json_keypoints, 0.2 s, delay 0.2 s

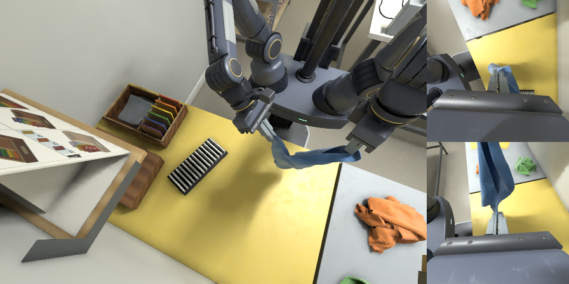R 451 -50 283, 11 71 -69, 99 -14 1, 2. L 450 122 374, 7 10 -99, 93 -37 3, 2. Base. Camera 740 -70 801, -36 -21 -91, -43 90 -4
{"right": {"points": [438.1, -135.2, 366.8, 440.0, -48.3, 283.4, 461.6, -51.3, 283.6]}, "left": {"points": [442.2, 110.0, 492.7, 460.4, 117.6, 373.9, 440.3, 125.5, 373.3]}, "base": [0.0, 0.0, 0.000]}

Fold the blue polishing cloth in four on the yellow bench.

{"right": {"points": [439.3, -123.7, 407.9, 436.9, -60.3, 305.5, 456.8, -62.5, 305.6]}, "left": {"points": [447.8, 141.1, 471.0, 456.3, 123.4, 352.2, 437.1, 129.0, 351.7]}, "base": [0.1, 0.0, 0.000]}
